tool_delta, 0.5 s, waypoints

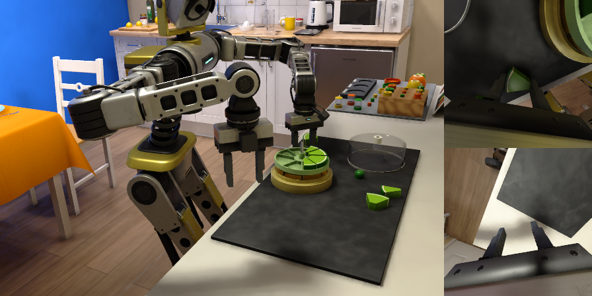R 28 414 814, 0 100 0, 97 0 23, 53. L 235 557 1285, 0 100 0, -95 0 -31, 48. Base. Camera 1411, -2 39 92, 100 5 0

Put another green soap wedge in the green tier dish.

R500500500 L521514401500500569490 B500500500
